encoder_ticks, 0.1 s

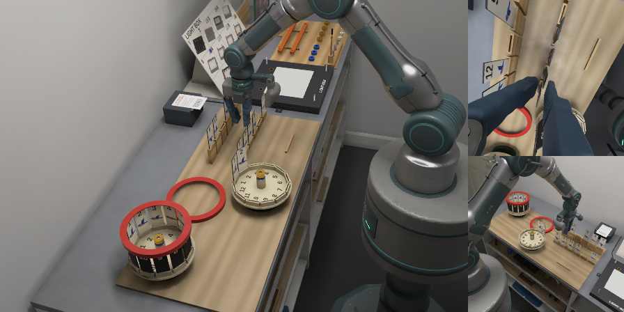R joints 33 39 97 0 44 -105, 518 -312 157, 0 0 -100, -95 31 0, 16. Torso joints 260. Base. Camera 455 1032 1175, 6 -75 -65, -100 -2 -7
2420,2488,3152,2049,2548,857,16,260,0,0,2048

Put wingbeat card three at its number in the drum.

2420,2492,3154,2049,2542,857,16,260,0,0,2048
